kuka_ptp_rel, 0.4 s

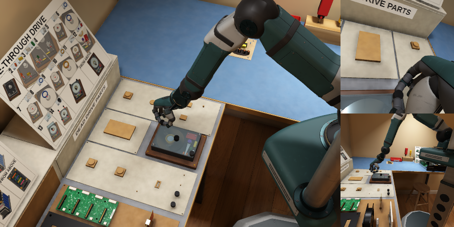R joints -41 55 106 -10 27, 447 379 42, -25 15 -96, 93 32 -19, 2, tips 13 34 106, 18 58 107, 7 45 63. Torso joints 740. Base. Camera -340 606 1145, 59 -19 -79, -31 -95 0

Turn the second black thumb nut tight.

PTP_REL {A1 0.20, A2 0.20, A3 2.44, A4 -5.41, A5 10.41}
GRIP(0.0)
